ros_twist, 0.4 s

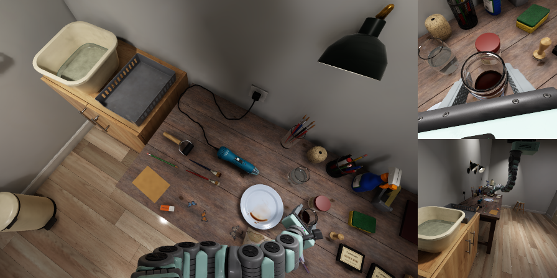R 475 -303 857, 67 -31 -68, -42 -91 1, 66. Base. Camera 268 29 1729, 31 18 -93, 51 -86 0

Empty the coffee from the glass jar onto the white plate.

twist: {linear: {x: 0.027, y: -0.019, z: 0.162}, angular: {x: 0.00, y: 0.00, z: 0.17}}
gripper: {position: 0.057}
cmd_vel: {linear: {x: 0.000, y: 0.000}, angular: {z: 0.000}}
